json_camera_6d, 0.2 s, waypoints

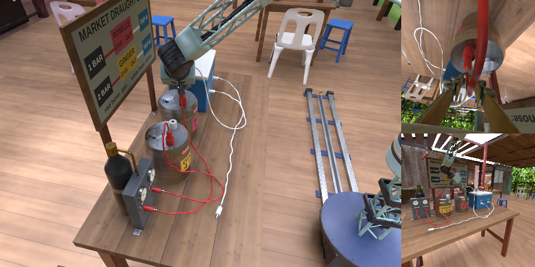R -86 -213 1103, -3 4 100, -100 2 -4, 34. Camera 851, 1 -73 -68
{"arm": {"position": [-0.086, -0.213, 1.103], "rotation": [0.017, 0.999, -0.044, -0.999, 0.015, -0.035], "gripper": 0.034}}

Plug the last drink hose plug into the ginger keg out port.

{"arm": {"position": [-0.085, -0.220, 1.081], "rotation": [0.014, 0.999, -0.048, -0.999, 0.012, -0.033], "gripper": 0.034}}
